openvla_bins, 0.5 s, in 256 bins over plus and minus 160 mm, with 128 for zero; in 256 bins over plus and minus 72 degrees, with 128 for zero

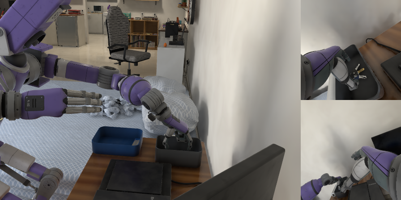R -182 2 642, 48 8 87, 87 -10 -47, 96, tips 15 -12 123, 21 106 124, 4 106 125, -13 107 122. L 109 189 998, -1 93 36, -100 -3 6, 48, tips 15 -4 122, 15 -92 124, 6 -44 72, -10 -40 64. Camera 590, 3 -93 -36

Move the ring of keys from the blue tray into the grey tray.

128 128 128 128 128 128 255 128 128 128 128 128 128 128 128 128 128 128 128 124 64 106 122 134 110 184 127 136 127 128 119 127 128 128 128 128 128 128
